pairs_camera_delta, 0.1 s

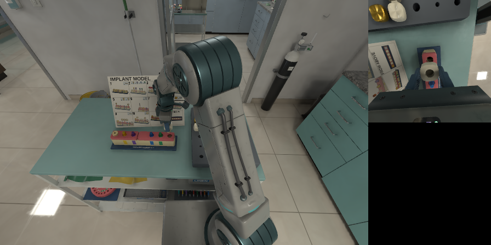R -79 15 762, 0 67 74, -3 74 -67, 41. Base. Camera 737, 0 -66 -75

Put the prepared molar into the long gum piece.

position x=+1 y=+2 z=+3 rotation rx=+0.0 ry=+0.1 rz=+0.0 grip=-10 | base forward=+0 left=+0 turn_left=+0.0
